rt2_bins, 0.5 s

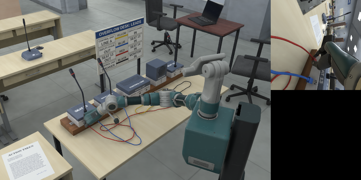R 735 -128 67, 55 -21 -81, 40 92 3, 4, tips 15 32 124, 16 57 126, 7 45 62, -10 43 56, -22 41 51. Base. Camera -28 891 1128, 34 -77 -55, -91 -41 0

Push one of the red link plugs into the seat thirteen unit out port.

0 132 127 128 128 128 128 255 130 129 128 128 128 128 128 128 128 128 128 128 128 128 128 128 128 128
